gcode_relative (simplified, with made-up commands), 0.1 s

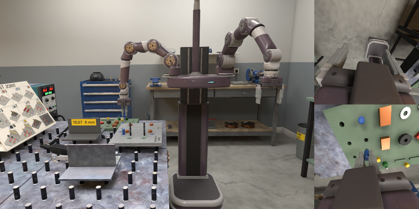R 11 -543 96, -1 -1 -100, 0 -100 1, 15. L 509 283 279, 0 0 -100, 0 -100 0, 94. Base. Camera 1580 -249 481, -98 -3 -19, -3 100 -2

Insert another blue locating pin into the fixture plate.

T1 G91 G1 X22.6 Y2.4 Z6.3 A0.0 B0.0 C0.0 S6.8
